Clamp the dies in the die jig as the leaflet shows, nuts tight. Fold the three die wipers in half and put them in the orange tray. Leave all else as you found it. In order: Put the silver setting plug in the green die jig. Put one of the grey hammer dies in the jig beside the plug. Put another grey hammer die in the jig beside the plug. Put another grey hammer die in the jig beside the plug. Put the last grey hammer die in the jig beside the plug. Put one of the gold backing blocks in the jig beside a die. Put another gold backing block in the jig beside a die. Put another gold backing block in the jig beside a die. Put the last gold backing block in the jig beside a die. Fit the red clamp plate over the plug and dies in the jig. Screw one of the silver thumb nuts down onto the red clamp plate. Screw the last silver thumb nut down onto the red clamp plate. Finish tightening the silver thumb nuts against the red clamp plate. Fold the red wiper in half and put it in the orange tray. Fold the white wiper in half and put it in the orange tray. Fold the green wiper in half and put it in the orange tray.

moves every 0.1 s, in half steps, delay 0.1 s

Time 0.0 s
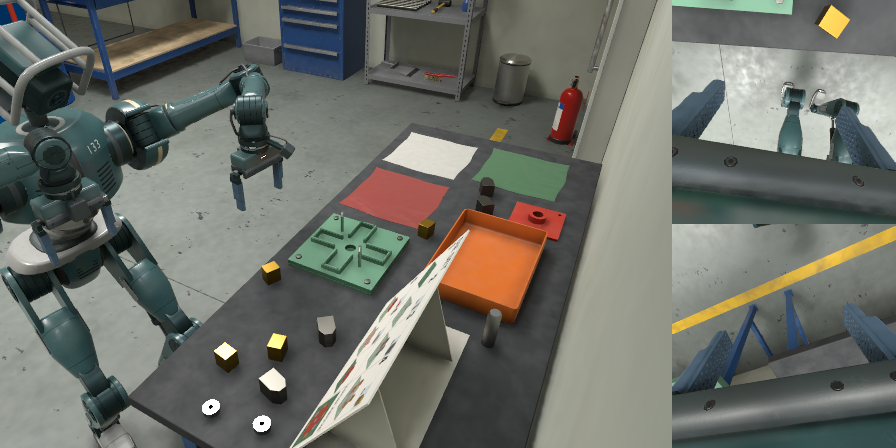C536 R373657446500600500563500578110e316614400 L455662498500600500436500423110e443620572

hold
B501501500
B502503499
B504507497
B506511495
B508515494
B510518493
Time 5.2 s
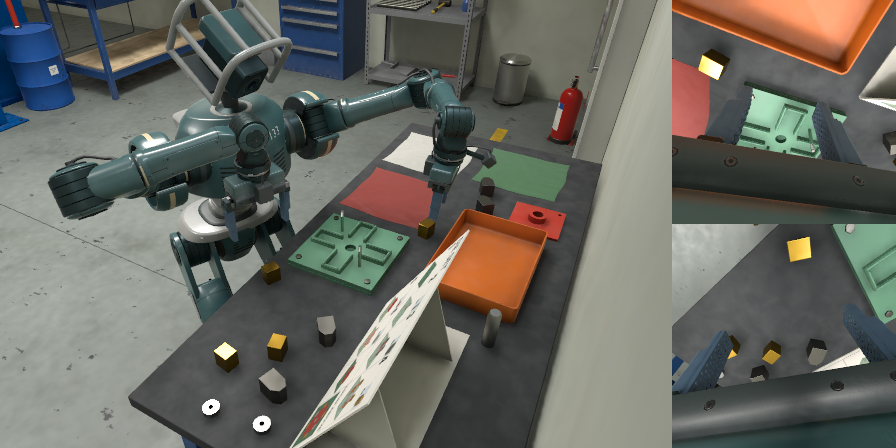C536 R459657461500600500581500559110e392614431 L557664486494600503462500408060e559620560

L516506489502466507500
L516506489502464507500
L514506488501464506500
L515506486500466507500
L517506488500466507500
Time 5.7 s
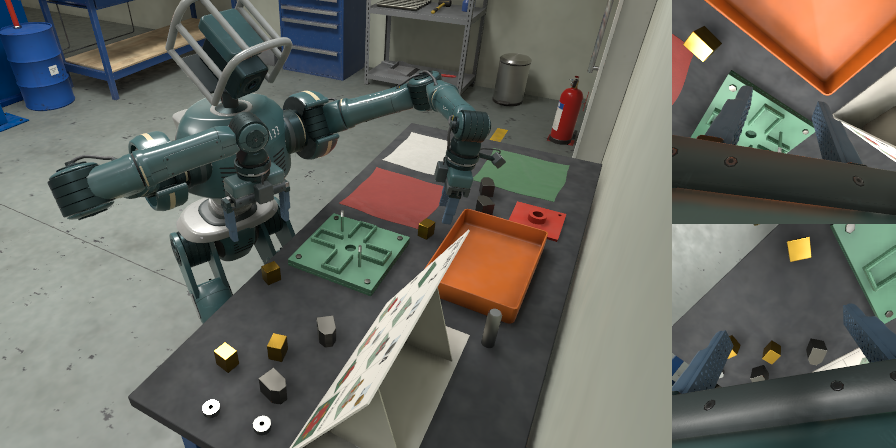C536 R459657461500600500581500559110e392614431 L561665483487599501493500400060e559620557

L517506488500466507500
L515508486500466507500
L515508486497464508500
L516508485497464508500e500500500
L518506486497466508500
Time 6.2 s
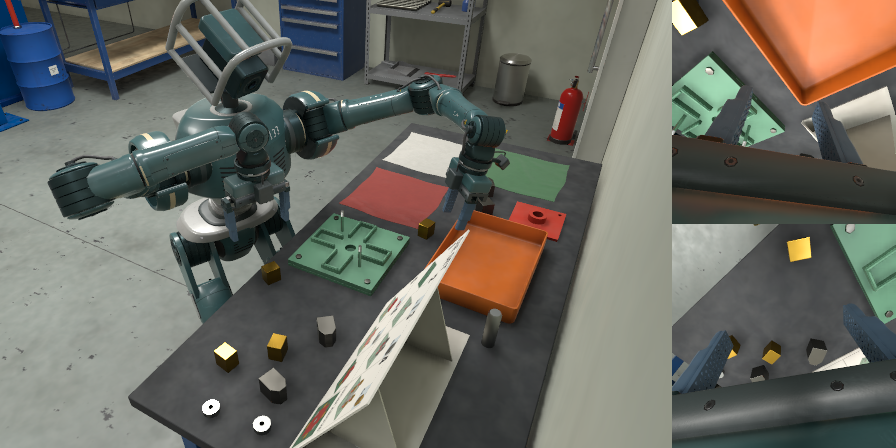C536 R459657461500600500581500559110e392614431 L565667480481598495525500403060e559622555

L516506485497466508500
L516506485495466506500
L517506480495466506500
L517508478495466506500
L514510475494466508500
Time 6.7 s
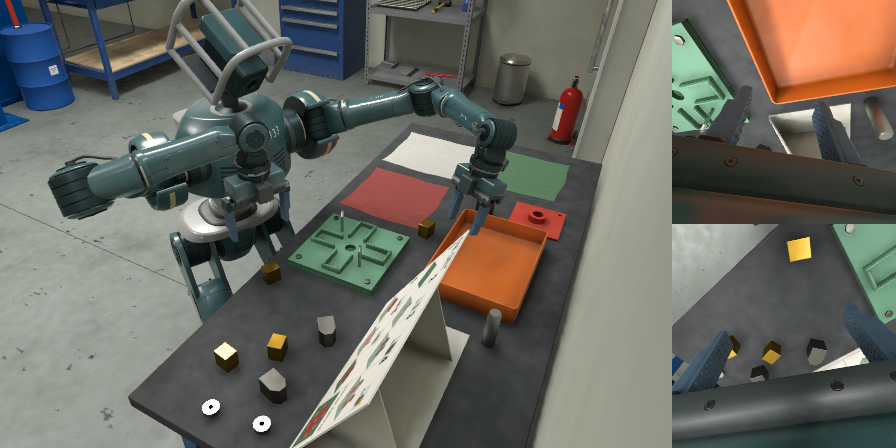C536 R459657461500600500581500559110e392614431 L570669475477596484557500418060e559624554

L512508471492466507500
L511508466492466507500
L509510462491466508500
L507512458490466507500
L507512458488466506500
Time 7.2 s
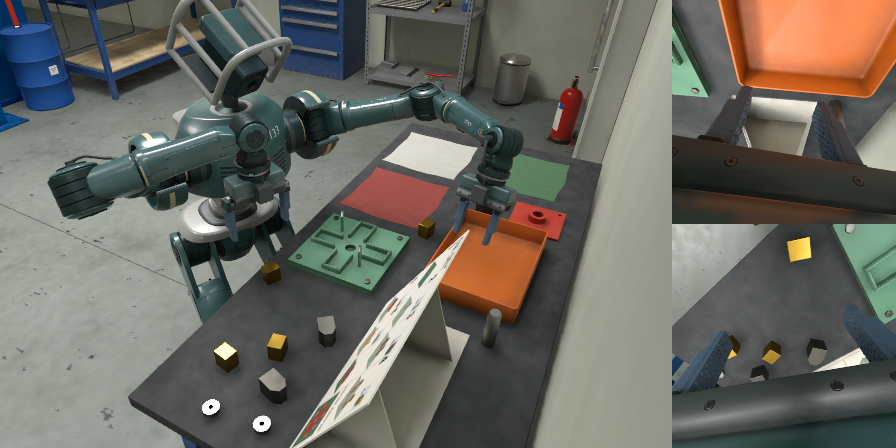C536 R459657461500600500581500559110e392614431 L573671466477593471579501439060e560626553

L505512454488466506500
L505510451488466506500
L505510446489468504500e495502484
L505512446488468503500e495498484
L504512445485466504500
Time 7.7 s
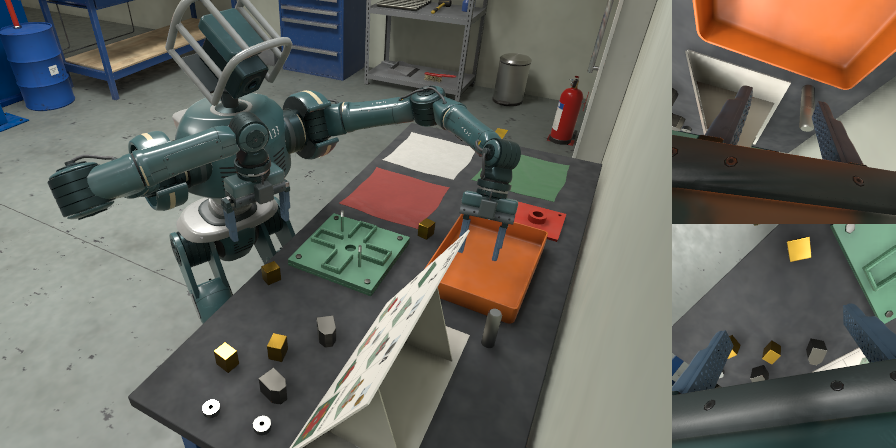C536 R459657461500600500581500559110e392614431 L574674455482588457593501463060e559628550

L504512445485466504500
L503514442486468502500
L503512442484468501500
L504510448486472499500
L504510455488476499500
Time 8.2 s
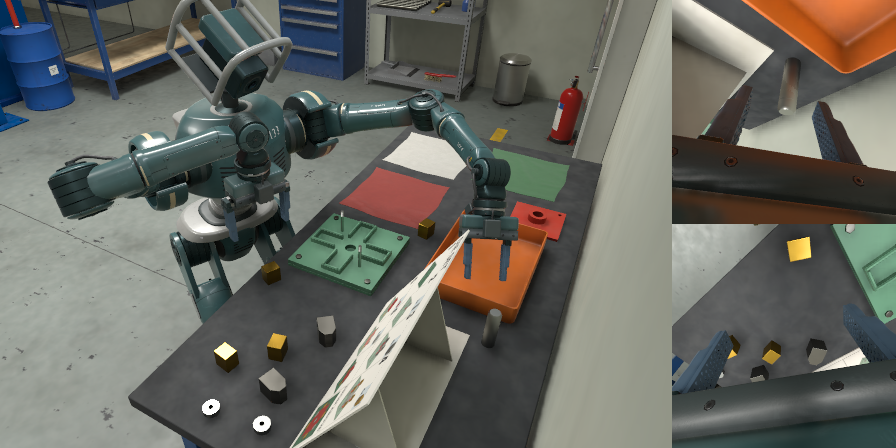C536 R459657461500600500581500559110e392614431 L575677438497581441600501495060e558628543

L504508465490480500500
L503506477493486500500
L501502488
L500500497498498499500
L500500500
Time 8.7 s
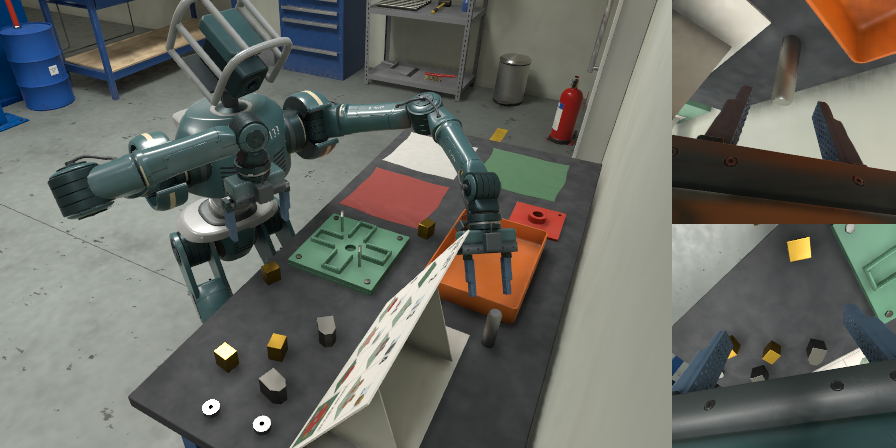C536 R459657461500600500581500559110e392614431 L576679431505577436600500508060e556628540

hold
L501500498500500500486
L502506494
L501512488
L503520480
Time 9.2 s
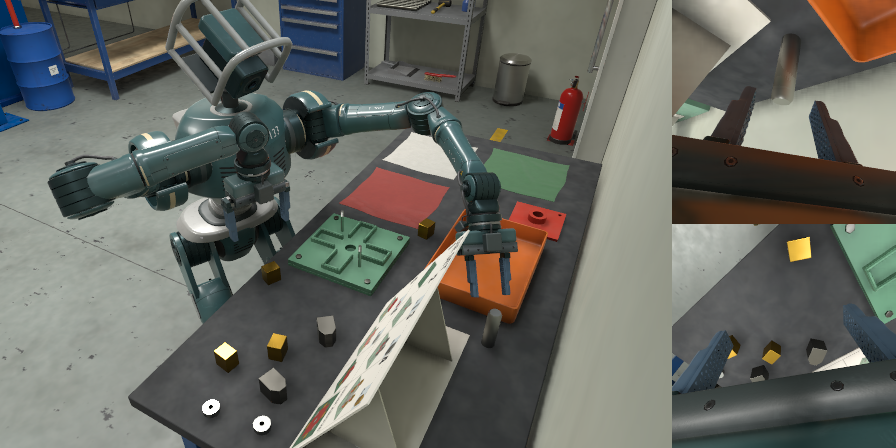C536 R459657461500600500581500559110e392614431 L576679431505577436600500508049e556628539

L505524474
L503528472
L503528472
L503530472501498498500
L505530474
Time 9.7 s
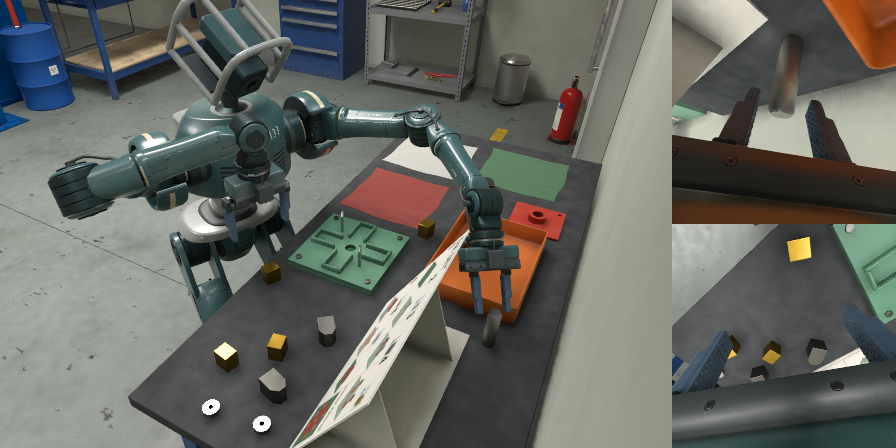C536 R459657461500600500581500559110e392614431 L577686424505577436600500508046e553635530

L503526477
L502524481
L501518486
L500512490
L501506496
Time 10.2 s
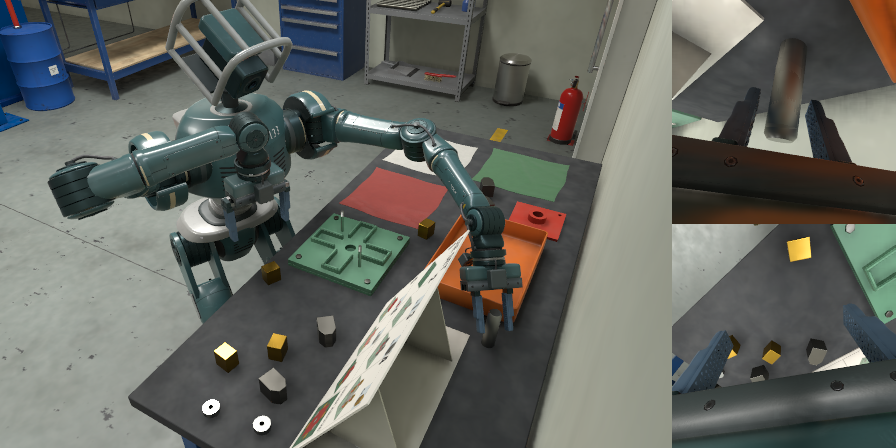C536 R459657461500600500581500559110e392614431 L577693419506577436600500509046e550639524

hold
L501500498
hold
hold
L497500500500502500460
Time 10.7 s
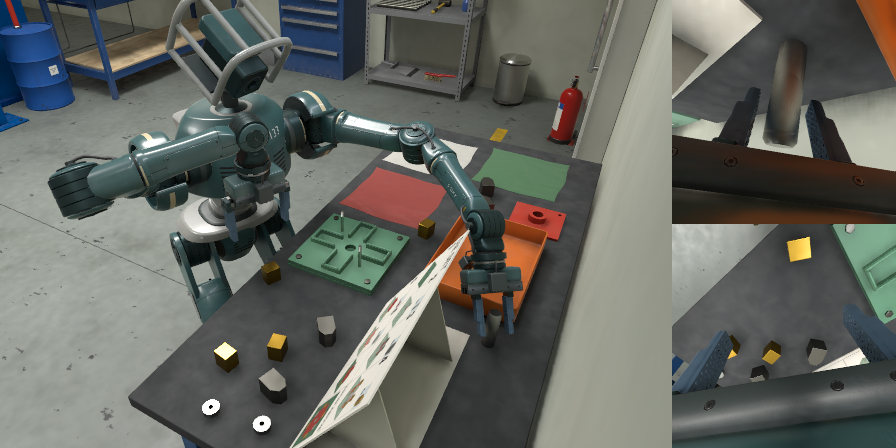C536 R459657461500600500581500559110e392614431 L577693418506577436600500509046e550640524

L497498500499502502460
L499498502499502502460
L500500500
hold
hold
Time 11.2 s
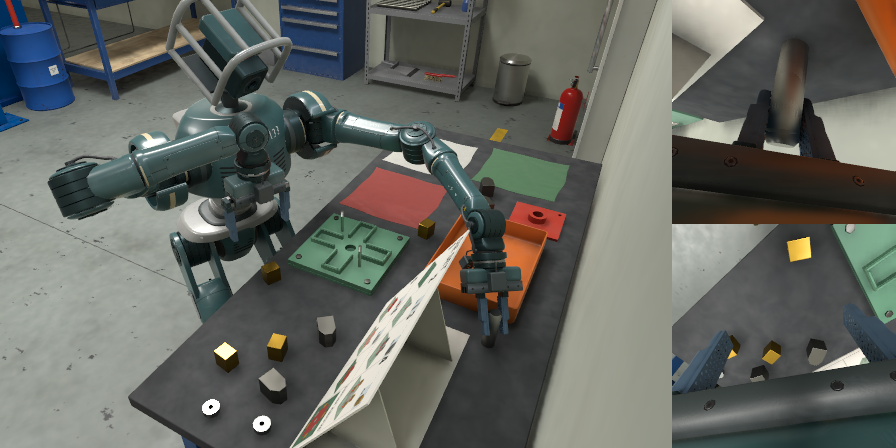C536 R459657461500600500581500559110e392614431 L577693418504577436600500507026e550640524

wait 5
L502484504
L506466509498498499500
L511438521498498499500
L511426536
L508426549500502500500
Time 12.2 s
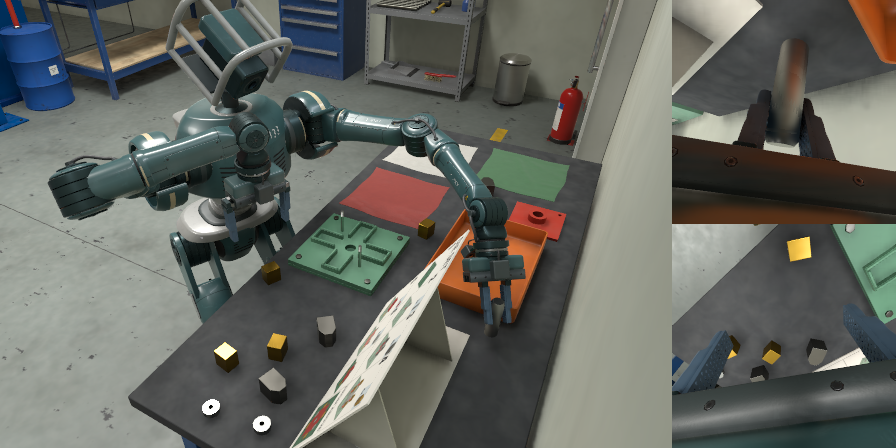C536 R459657461500600501581500559110e392614431 L579685421505576436600500508026e552636527

L501436558500504500500e522454564
L492448567500508500500e522460574
L484458574500510500500e521470581
L476470577500512500500e520480583
L471476578500514500500e516486585
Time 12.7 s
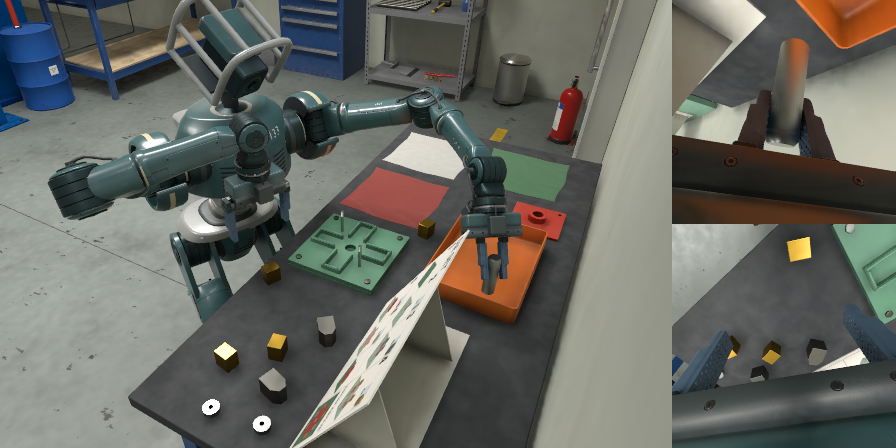C536 R459657461500600501581500559110e392614431 L577671438502576436600499503026e557626545

L463482575500518500500
L456486575502520501500
L445492569502524501500
L438494561500526500500
L434498558500526500500
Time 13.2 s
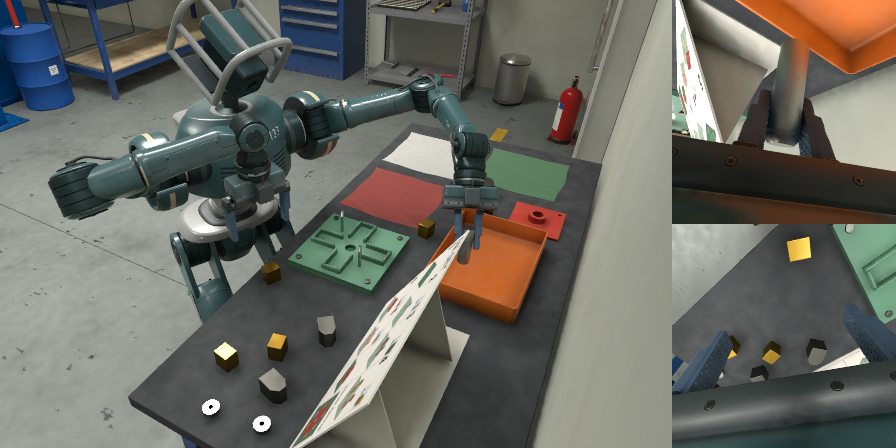C536 R459657461500600501581500559110e392614431 L565668459490577437599499483026e561626569

L429498557500528500500
L429500554499530502500e498510546
L429500551499530502500
L427500550502530501500
L426502552502530501500
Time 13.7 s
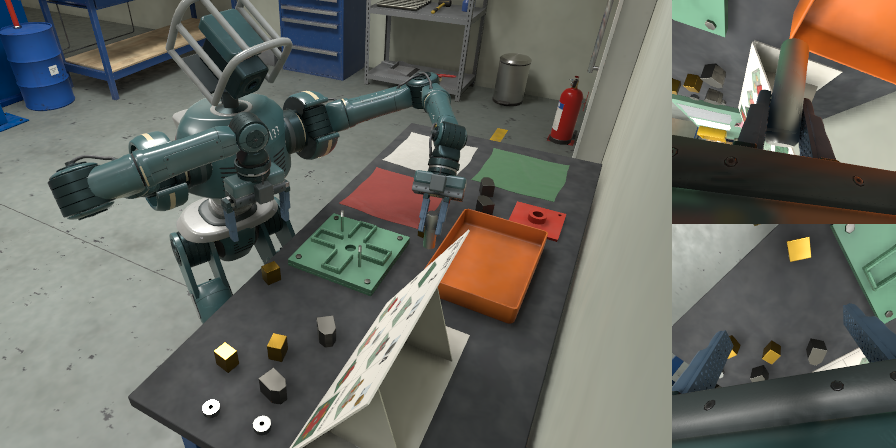C536 R459657461500600501581500559110e392614431 L547669473474577441591499459026e561629581

L425502549500530500500
L424504548500528500500
L422504544500528500500
L420508540500526500500
L419512537502524501500e497498510
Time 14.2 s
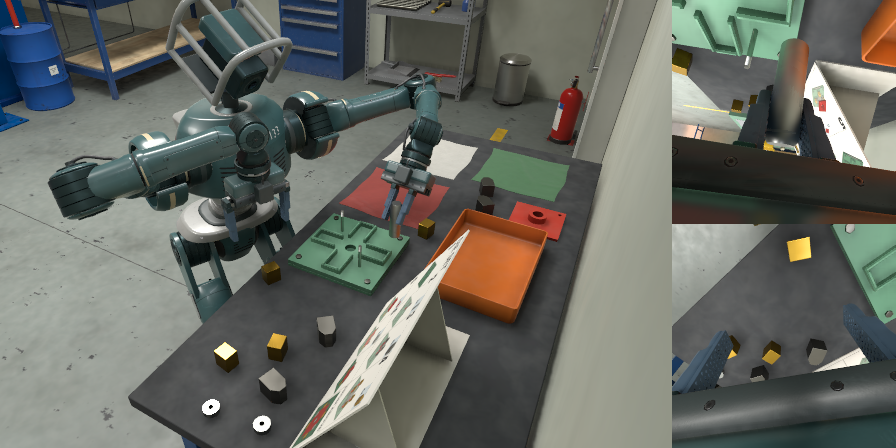C536 R459657461500600501581500559110e392614431 L529670484461577449579499439026e560633587

L421516535502522501500
L423522532500520500500
L430530532500518500500
L447538527500514500500
L463544522500510500500
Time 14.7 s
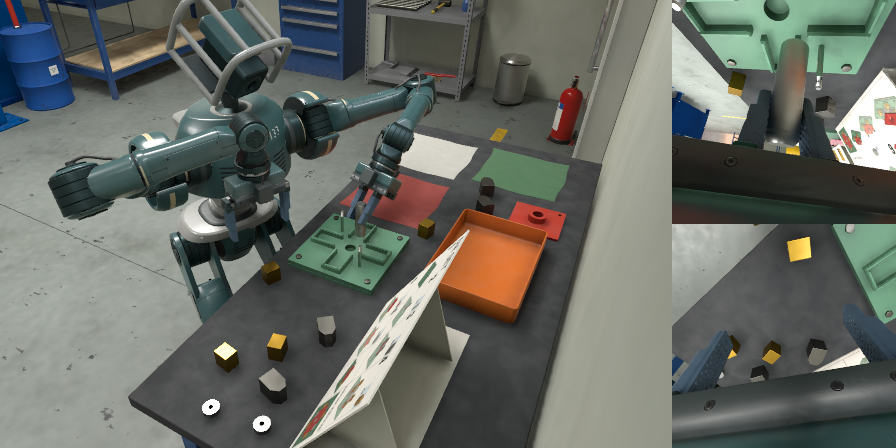C536 R459657461500600500581500559110e392614431 L509676493453577457567499426026e560633588

L478540513
L487530508
L495514504502502501500
hold
L500498500500500500500
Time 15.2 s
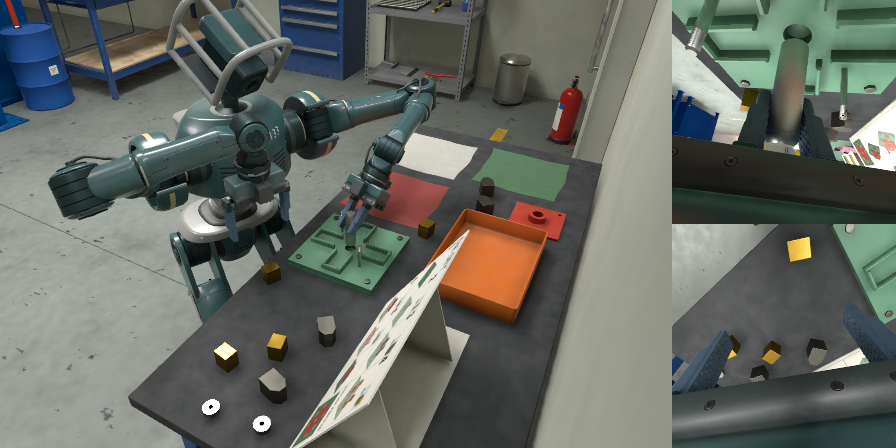C536 R459657461500600500581500559110e392614431 L505685496451577459564500423026e560636588

hold
hold
hold
L500500500
L500502500
L501506498
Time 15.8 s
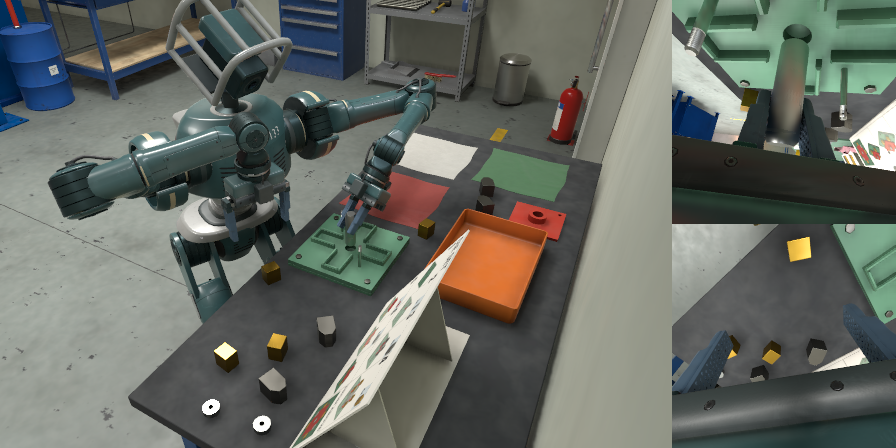C536 R459657461500600500581500559110e392614431 L504685496451577459564500423026e560636588

L501510498500502500500
L500512500
L500510500
L502508501
L502510501
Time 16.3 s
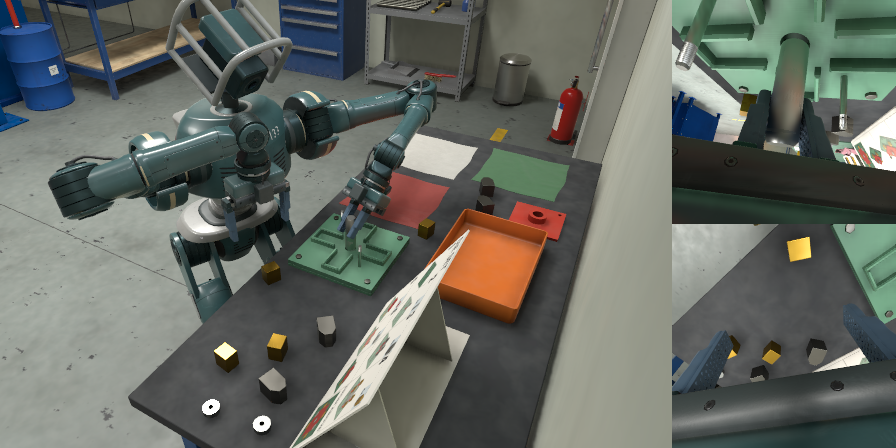C536 R459657461500600500581500559110e392614431 L505688496451577459563500423026e561637587

L500510500
L500510500
L500510500
L500510500
L500510500
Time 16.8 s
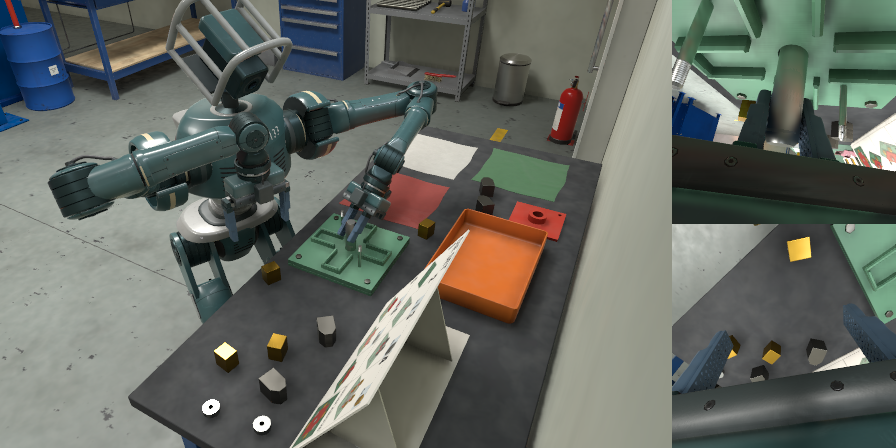C536 R459657461500600500581500559110e392614431 L505691496451577459564500423026e561638587

L502510501
L500498500
hold
L500498500
hold
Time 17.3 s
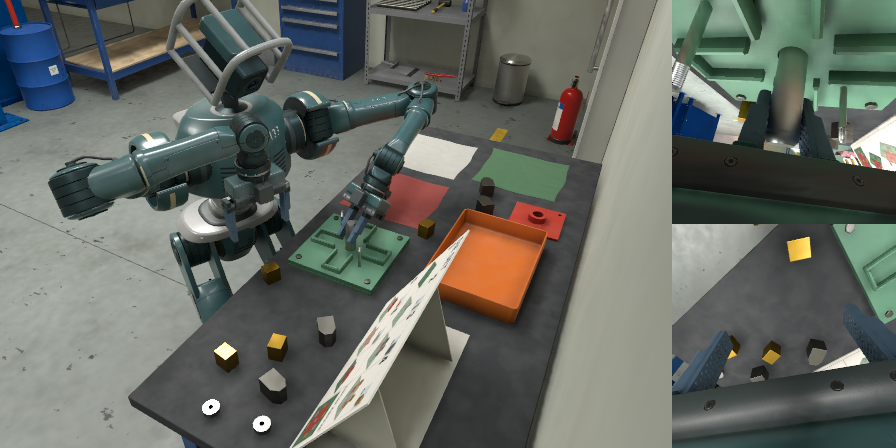C536 R459657461500600500581500559110e392614431 L505691496451577459564500423026e561638587

hold
hold
hold
L500502500
L500508500
L500512500
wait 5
L500510500
hold
hold
L500498500
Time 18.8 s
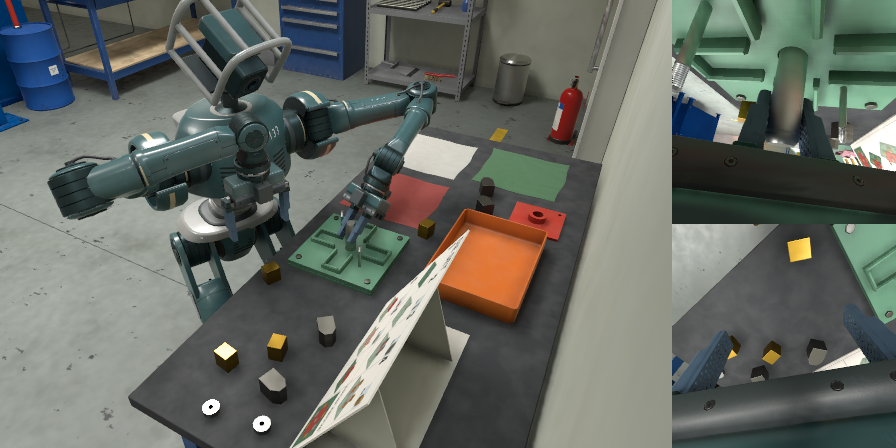C536 R459657461500600500581500559110e392614431 L505691496451577459564500423026e561638587

hold
hold
hold
L500506500500500500529
L500510500
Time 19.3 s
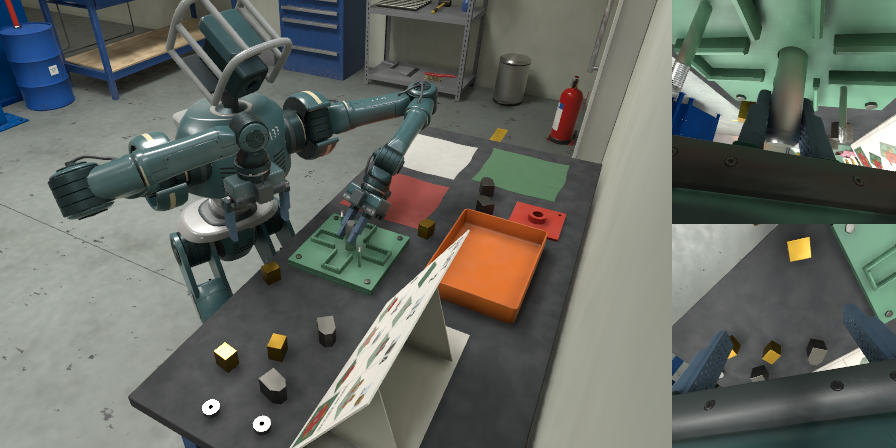C536 R459657461500600500581500559110e392614431 L505691496451577459564500423026e561638587

L500512500
hold
hold
hold
R506502495500502500460 L504480505
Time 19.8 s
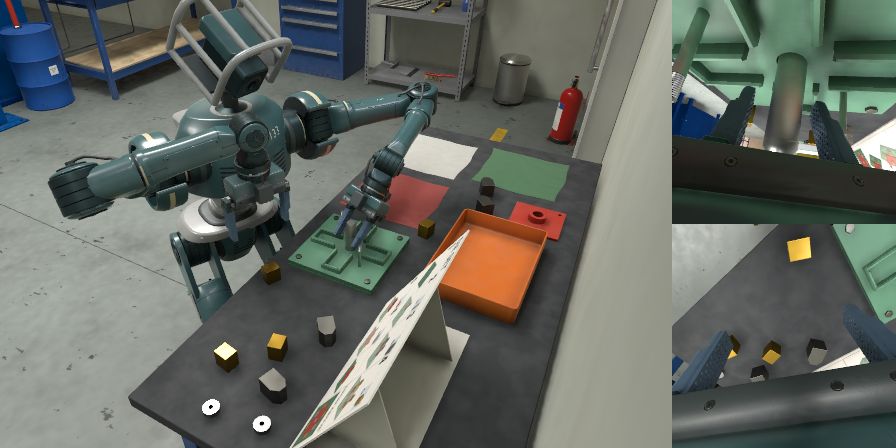C536 R459657461500600500581500559110e392614431 L505693495451577459564500423055e561638586

R512504487500506500460 L507458510
R521508479500510500460 L518436519501500498500
R528510473500512500460 L529426527504498495500
R531512473500512500467 L548438539509492492500
R529514472498512499500 L564458548512486487500
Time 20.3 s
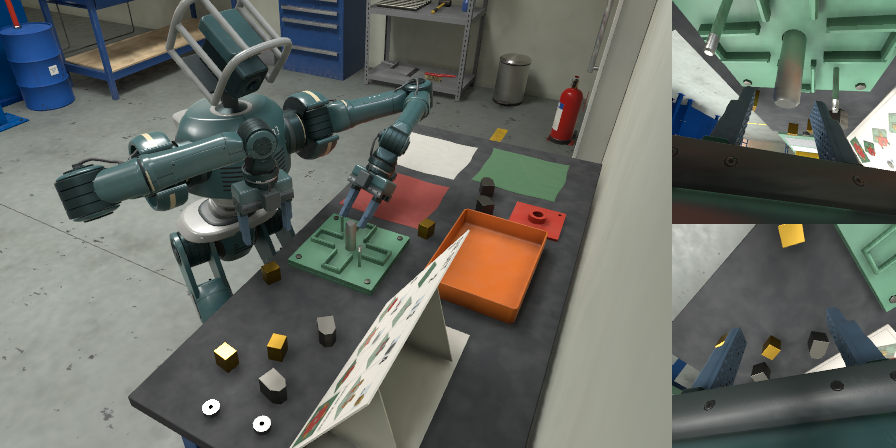C536 R465659456500600501586500552071e395615430 L511678502454580460565500424055e558638596

R529514472498512499500 L571474552516480485500
R531516473500512500500 L571484549516476485500
R531518473500512500500 L569492545518474486500
R528518473498512499500 L570494543518472486500
R528518473498512499500e517502500 L575498544520472487500
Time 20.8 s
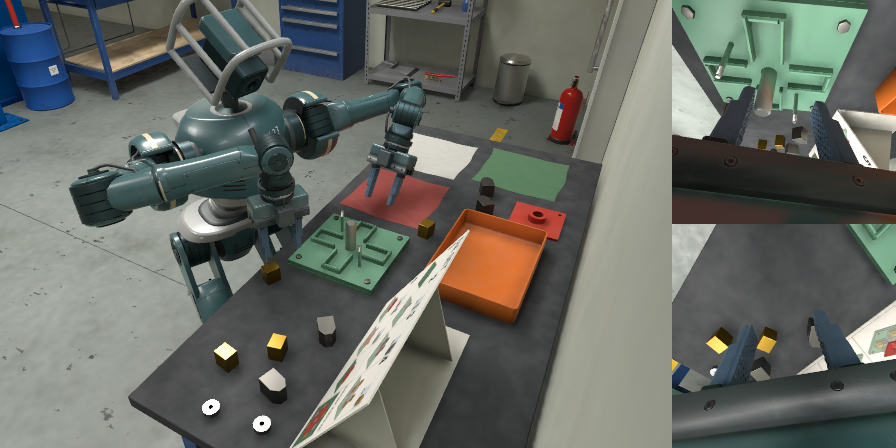C536 R472662449500600501590500543056e400617429 L528673513471589464578500438055e554642605

R528520473500512500500e519502502 L579500545518472489500
R528520473500510500500 L582504544517472490500
R527522475498510499500 L582506544517470490500
R528522476498510499500 L583506543518470493500
R525524477500512500500 L584506541516470495500
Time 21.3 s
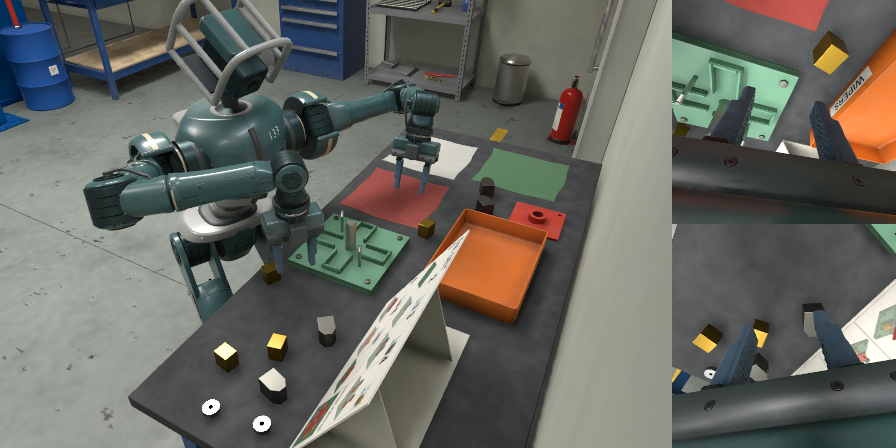C536 R479668442500600500594500534056e405619429 L548674524488595473592500460055e551646610

R525526477500510500500 L584510538516470495500
R525526477498510499500 L585510537516470495500
R524526478498510499500 L588510536516470495500
R524528478500508500500 L588512536515470496500
R523532480500508500500 L591514536514470498500
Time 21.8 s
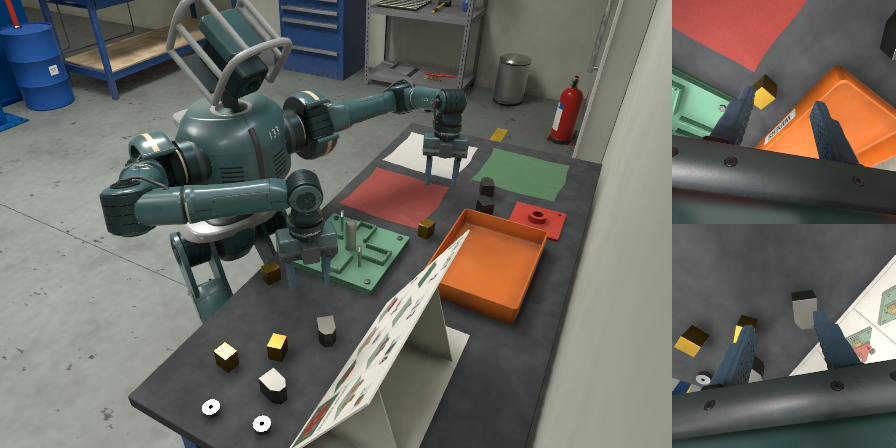C536 R486675436500600500597500524056e412623429 L573676535497599486599501489055e551646610

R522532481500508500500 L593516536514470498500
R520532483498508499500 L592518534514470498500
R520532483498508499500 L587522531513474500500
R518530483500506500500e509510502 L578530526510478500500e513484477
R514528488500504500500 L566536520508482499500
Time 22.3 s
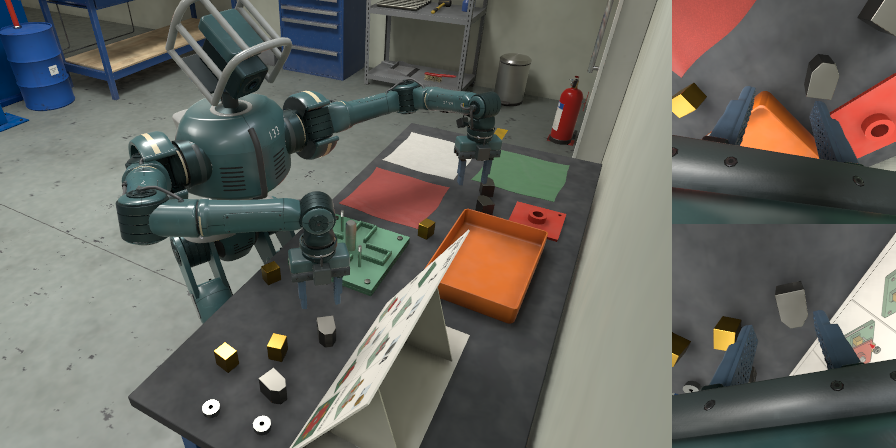C536 R491683431500600500599500517056e416627429 L595681542499600496599501512055e554644606

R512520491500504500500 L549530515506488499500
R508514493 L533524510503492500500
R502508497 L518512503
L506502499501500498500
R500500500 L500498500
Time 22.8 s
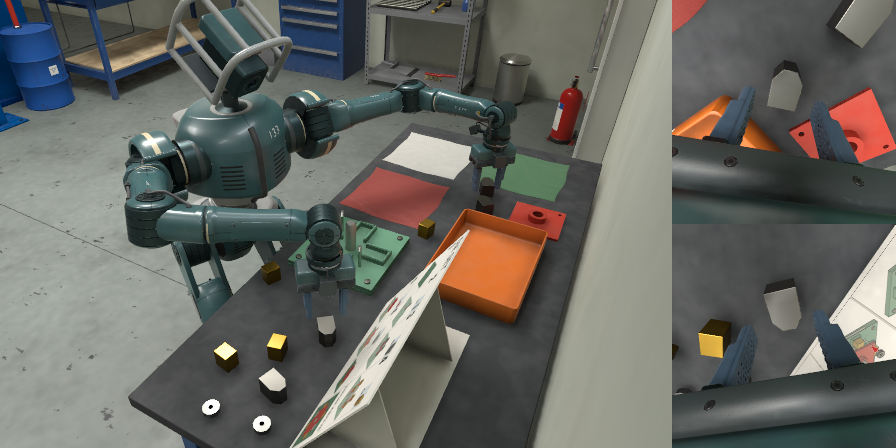C536 R493687430500600500599500515056e418629430 L604686545499600499598501520055e556642602

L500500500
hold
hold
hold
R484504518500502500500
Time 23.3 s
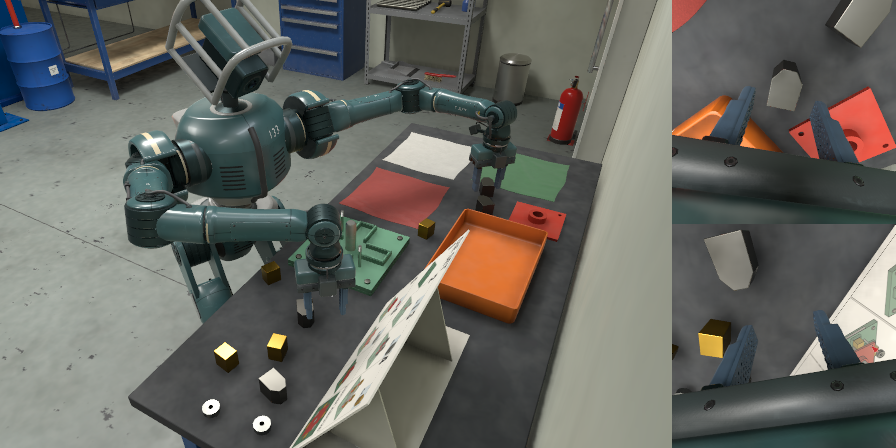C536 R493687430500600500599500515056e418629430 L604686545500600500598500520055e556642602

R471510535
R463512542500504500500
R464512541
R466512542500502500500
R467510540500502500500
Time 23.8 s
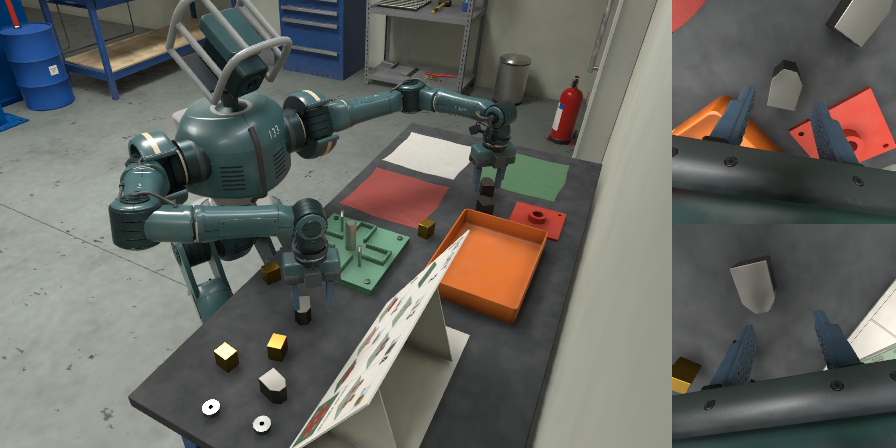C536 R485690439500600500599500513056e412628428 L604686545500600500598500520055e556642602

R478506526
hold
hold
hold
R496506505
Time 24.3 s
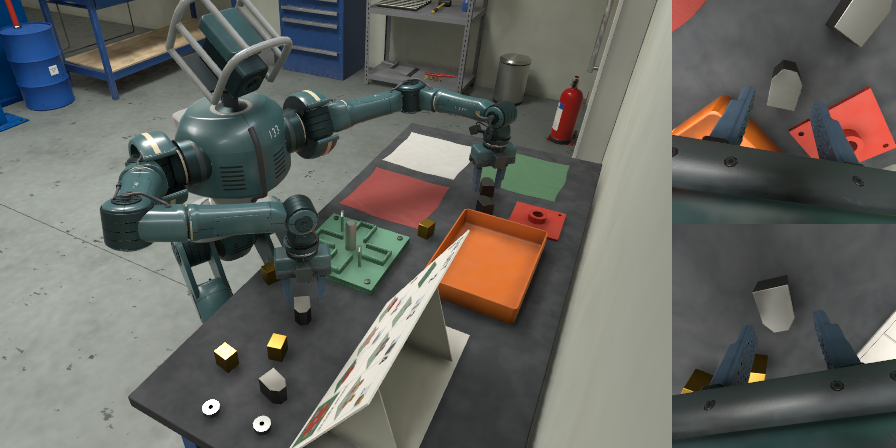C536 R482691443500600499599500512056e409628427 L604686545500600500598500520055e556642602

R493514510503502500500
R490524510
R491532508502502501500
R495534506
R500530503
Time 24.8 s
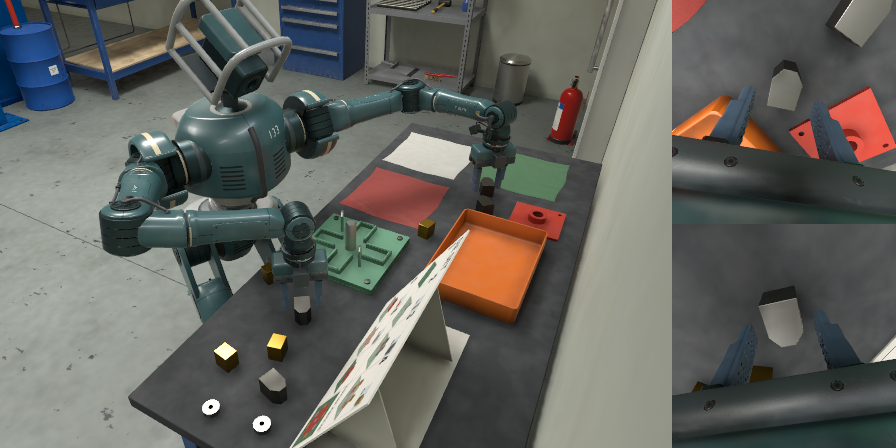C536 R480696445500600501599500511056e408631426 L604686545500600500598500520055e556642602

R500522500
R500516500
R500508500
hold
hold
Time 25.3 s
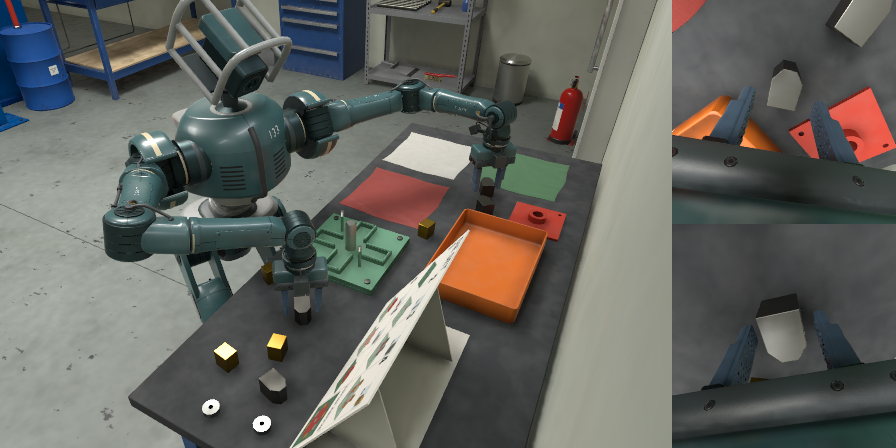C536 R480701445500600501599500511056e409633426 L604686545500600500598500520055e556642602

R500500500500500500460
R500500500500500500460
R500500500500500500460
R500500500500500500460
R500500500500500500462
hold
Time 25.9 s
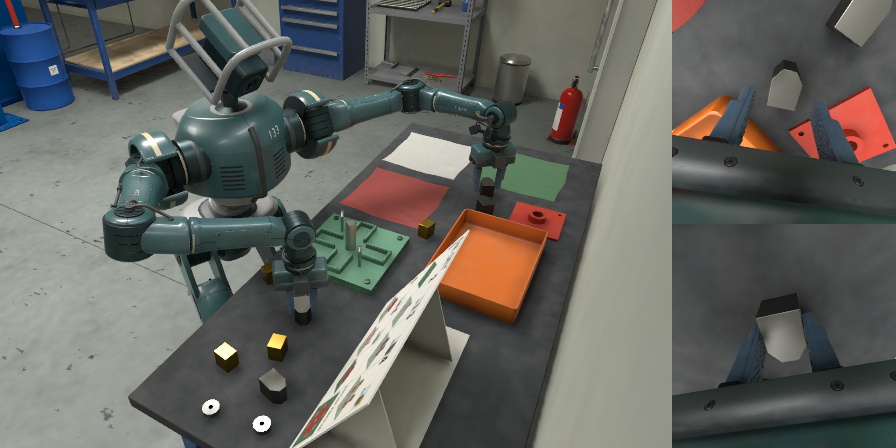C536 R480701445500600501599500511036e409633426 L604686545500600500598500520055e556642602

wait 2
R502480501498500499500e498482503
R502458501498502499500
R505428506498504499500
R509410514498508499500
R517412533498512499500
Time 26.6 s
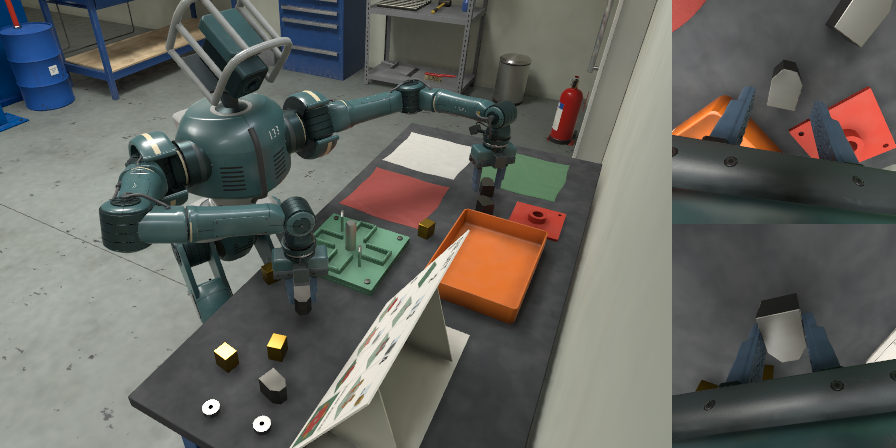C536 R481691446500600500600500509036e408629427 L604686545500600500598500520055e556642602

R525424554500516500500
R532440567500516500500
R537450573500518500500e549462532
R538466579501520498500e555466537
R540476583501522498500e557472538
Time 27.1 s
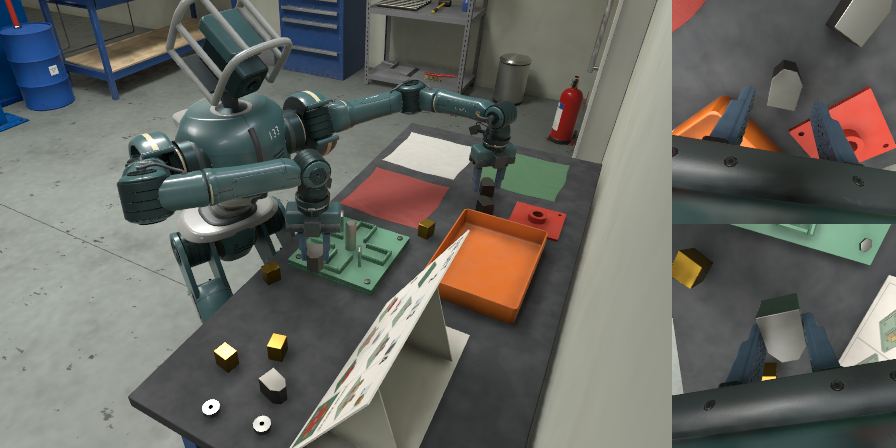C536 R488674461500600499600500494036e417618433 L604687545500600500598500520055e556642602

R542484584501524498500e561478542
R543488585500524500500e563480546
R543492585500522500500e563484550
R544494584501522498500e560486553
R543496583501524498500
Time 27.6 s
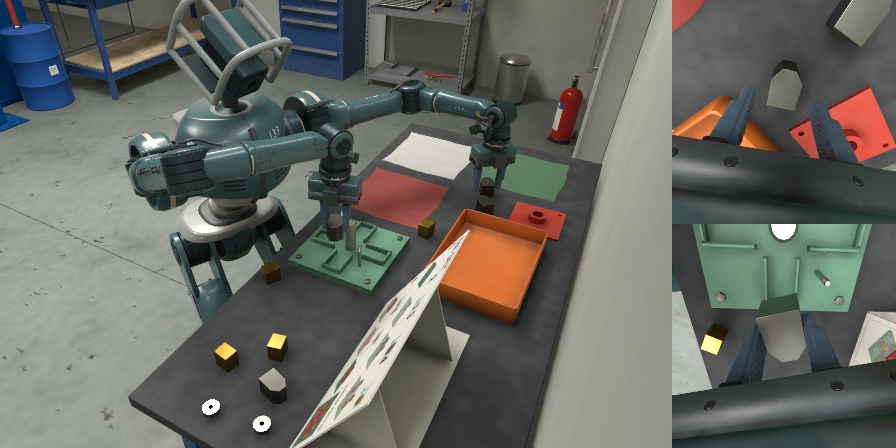C536 R500672484500600499596500473036e434613444 L604687545500600500598500520055e556642602

R546496582500524497500
R546504582500522500500
R545512579500522500500
R538532566501518498500
R528552549500512497500
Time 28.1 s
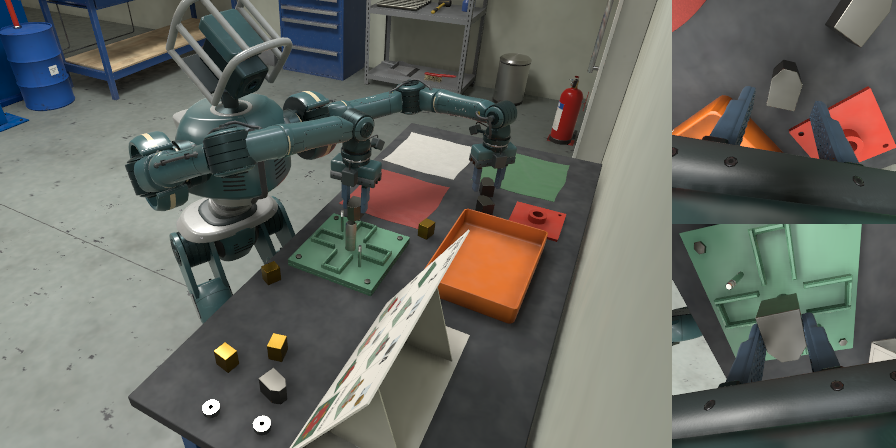C536 R512674505500600500588500453036e450612461 L604687545500600500598500520055e556642602

R515564526
R506564509500502500500
R500552500
R498536499
R498518499
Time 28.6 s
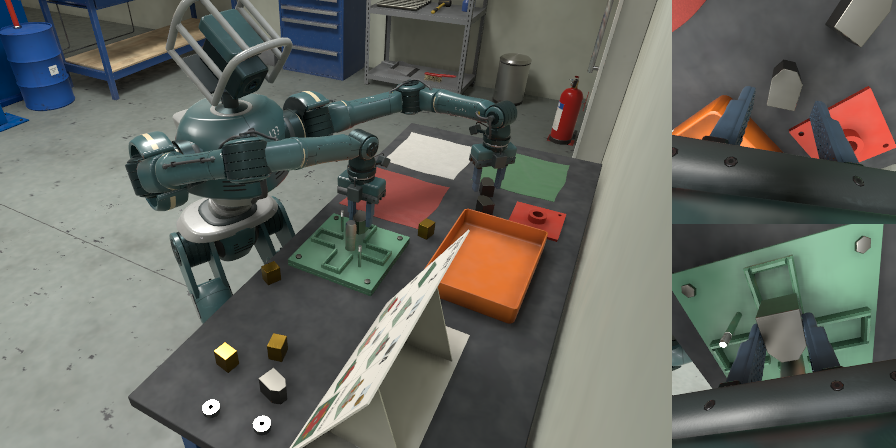C536 R515689510500600500586500450036e456619465 L604686545500600500598500520055e556642602

R500504500
hold
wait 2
R496498499503500500500
R492498497503498500500
R490498493
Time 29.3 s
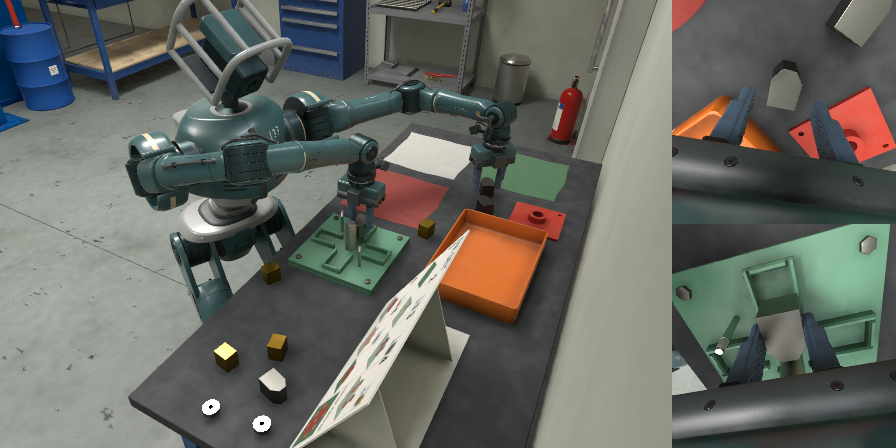C536 R514691510500600501587500450036e456620464 L604687545500600500598500520055e556642602

R492498494
R495500496
R497502500
R500504500
R500506500
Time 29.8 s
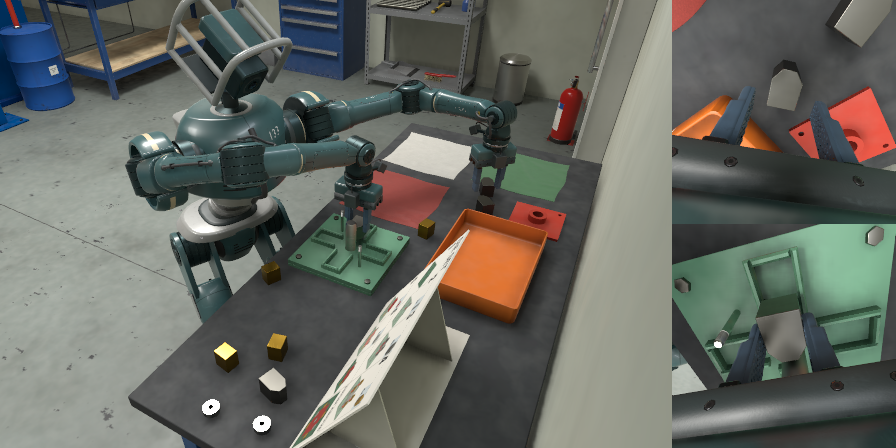C536 R513692509500600501587500450036e455620463 L604686545500600500598500520055e556642602

R500506500
R499506502
R499506502
R500504500
R500504500
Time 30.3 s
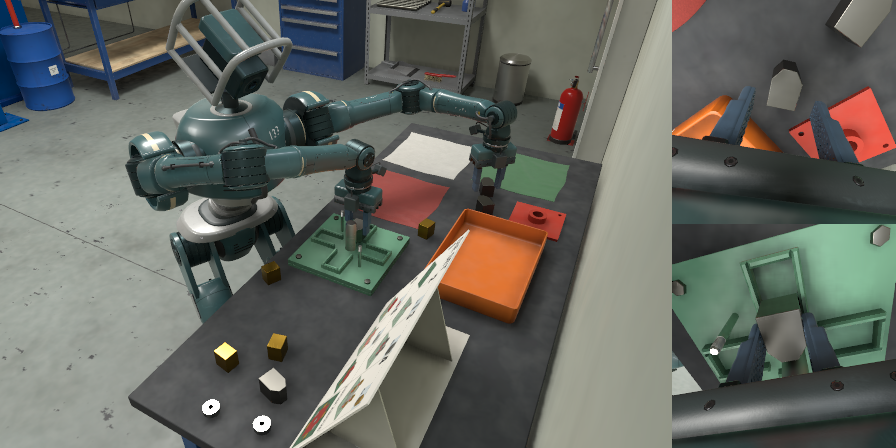C536 R513694509500600501587500450036e456622463 L604686545500600500598500520055e556642602

R500504500
R500504500
R500504500
R500504500e499496502
R500506500e499496502
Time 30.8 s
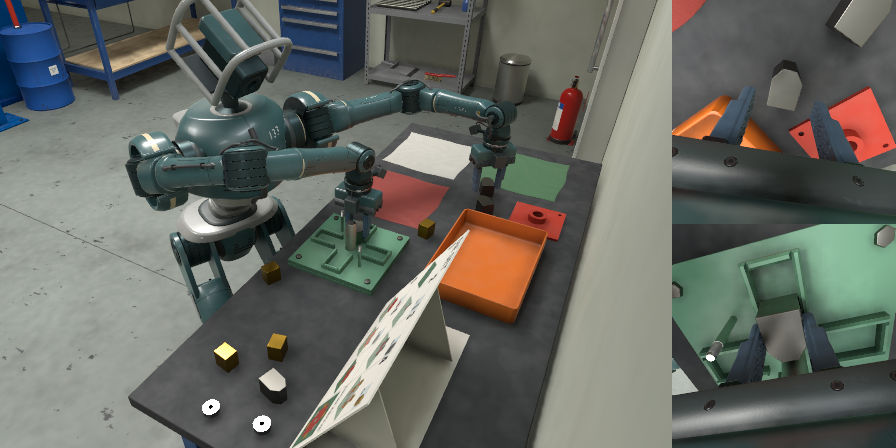C536 R513696509500600501587500450036e456622463 L604686545500600500598500520055e556642602

R500496500e500502497
Re499506494
hold
hold
hold
